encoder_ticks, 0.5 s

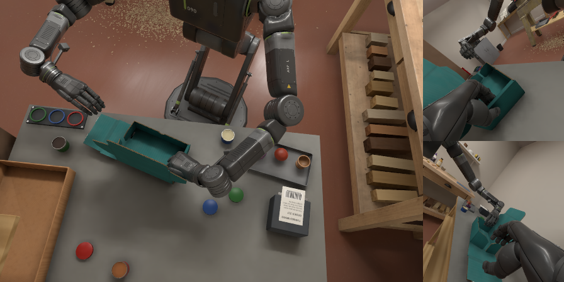R joints 53 49 -43 79 127 -72 -73, 498 -194 130, 4 53 -85, 7 85 53, 49, tips 15 15 125, 21 79 126, 4 79 125, -12 80 122, -27 82 109. L joints 66 33 -60 59 114 -81 -85, 540 153 53, 1 -24 -97, 18 95 -24, 2, tips 18 -42 123, 21 -61 127, 3 -57 125, -13 -53 122, -28 -53 109. Torso joints 282. Base. Camera 776 340 1009, -36 -13 -92, -44 89 4
2646,2601,1559,2949,3490,1224,1213,49,15,15,125,21,79,126,4,79,125,-12,80,122,-27,82,109,2804,2421,1360,2718,3344,1131,1078,2,18,-42,123,21,-61,127,3,-57,125,-13,-53,122,-28,-53,109,282,0,0,2048

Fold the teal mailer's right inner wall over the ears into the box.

2643,2568,1554,2892,3482,1200,1168,49,15,15,125,21,79,126,4,79,125,-12,80,122,-27,82,109,2798,2417,1356,2707,3338,1134,1074,0,20,-72,107,20,-39,118,4,-47,121,-12,-48,120,-28,-52,109,282,0,0,2048
